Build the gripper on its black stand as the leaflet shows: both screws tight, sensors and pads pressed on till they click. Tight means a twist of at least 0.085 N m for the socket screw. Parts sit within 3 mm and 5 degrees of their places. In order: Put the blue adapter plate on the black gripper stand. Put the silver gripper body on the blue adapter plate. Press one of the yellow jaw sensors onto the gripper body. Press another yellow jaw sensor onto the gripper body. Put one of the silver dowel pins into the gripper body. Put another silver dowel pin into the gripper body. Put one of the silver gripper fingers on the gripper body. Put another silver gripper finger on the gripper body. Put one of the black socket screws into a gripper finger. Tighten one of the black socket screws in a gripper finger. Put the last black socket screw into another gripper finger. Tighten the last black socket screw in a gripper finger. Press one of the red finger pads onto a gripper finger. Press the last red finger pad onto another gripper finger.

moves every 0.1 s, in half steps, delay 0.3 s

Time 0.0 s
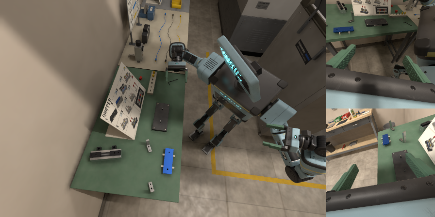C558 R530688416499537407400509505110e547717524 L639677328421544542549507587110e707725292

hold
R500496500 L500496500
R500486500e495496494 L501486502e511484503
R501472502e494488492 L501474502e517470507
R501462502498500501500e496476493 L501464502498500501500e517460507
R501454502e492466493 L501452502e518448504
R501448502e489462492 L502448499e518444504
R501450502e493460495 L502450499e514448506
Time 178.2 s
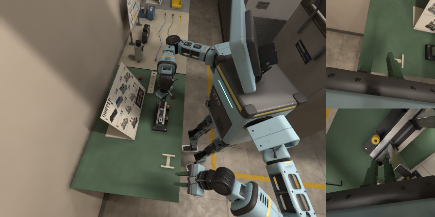C558 R512722402499600502442501419015e524665478 L525689273434574510515500599030e626656228

R500500500499402498500
R500500500500416500500
R500500500500436500500
R500500500500464500500
hold
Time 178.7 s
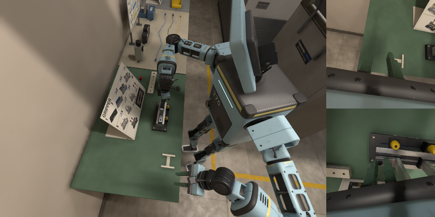C558 R512722402499600502532502405015e524663478 L525689273434574510515500599030e626656228

hold
R500500500500500500485
hold
hold
hold
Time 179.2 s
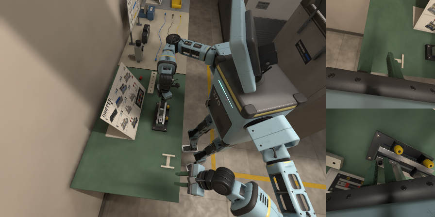C558 R512722402499600502552502415014e524663478 L525689273434574510515500599030e626656228

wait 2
R500500500500528500500
R500500500500558500500e497498499
R500500500500582500500
R500500500500598500500
R499500498501608502500
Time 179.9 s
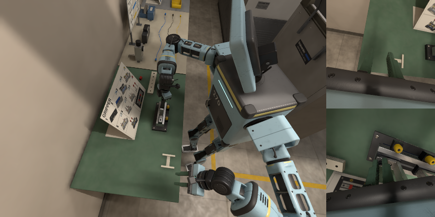C558 R512722402499600502539502408009e524663478 L525689273434574510515500599030e626656228

R501500497501608502500
R501500497498606501500
R499500498498608501500e503502501
R499500498498608501500
R499500498498608501500
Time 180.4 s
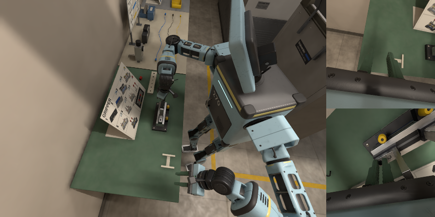C558 R512722403499600503447501415009e524664478 L525689273434574510515500599030e626656227

R499500498499608503500
R499500498499608503500
R499500498498608501500
R499500498500608500500e499504498
R499500498501608502500
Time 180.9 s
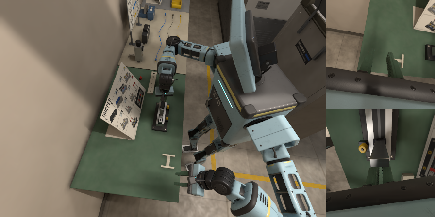C558 R512722403499600502400499501009e525666478 L525689273434574510515500599030e626656228

R499502498499608503500
R499502498499608503500
R497502499500608500500
R497502499500610500500
R500502500501608502500e502504499
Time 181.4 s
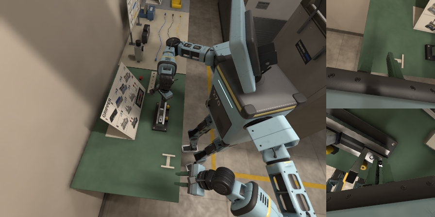C558 R512722403499600502450498586009e525669478 L525689273434574510515500599030e626656228

R502502499499608503500
R502502499498606501500
R499502498500590500500
R499502498500570500500
R499502498500542500500
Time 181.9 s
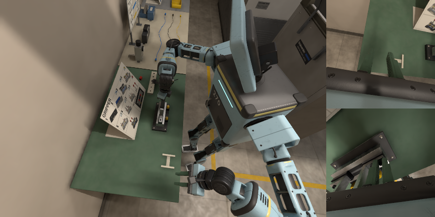C558 R512722402498600502548499588009e526671478 L525689273434574510515500599030e626656228

hold
hold
R498502501500514500500
R498502501500532500500
R498502501501546502500
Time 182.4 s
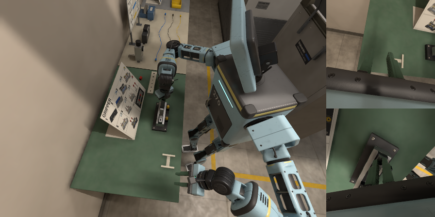C558 R512722402499600502581499559009e526673477 L525689273434574510515500599030e626656228

R498502501501552502500e498500501
R498502501498548501500
R498502501500538500500
R498502501500522500500
hold
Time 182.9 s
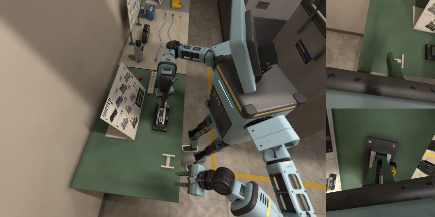C558 R512722402499600502596501527009e526673477 L525689273434574510515500599030e626656228

hold
hold
hold
R500502500500500500510
R498502501500500500508
hold
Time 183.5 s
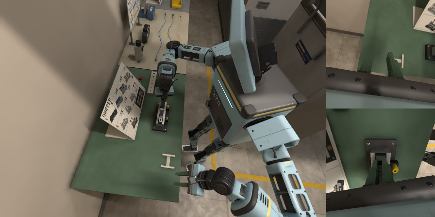C558 R512722402499600502599501513008e526674478 L525689273434574510515500599030e626656228

R500502500
hold
hold
R500502500500472500500
R500502500500442500500
R500502500502420499500
